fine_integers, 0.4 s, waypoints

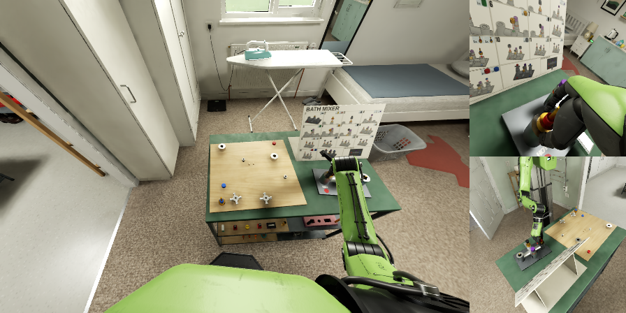R 552 -417 87, 11 7 -99, 54 -84 0, 19, tips 10 23 124, 19 70 125, 7 44 66, -10 42 59. Base. Camera 124 6 734, 60 5 -80, 9 -100 0
55156,-41714,8744,-29771,-8735,-1895,1867,1004,2347,12392,1942,7049,12536,663,4378,6597,-994,4224,5866,0,0,0

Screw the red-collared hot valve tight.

55178,-41688,8702,-29751,-8677,-1901,0,247,3897,12407,2797,5526,12403,663,4378,6790,-992,4156,6033,1,0,-2
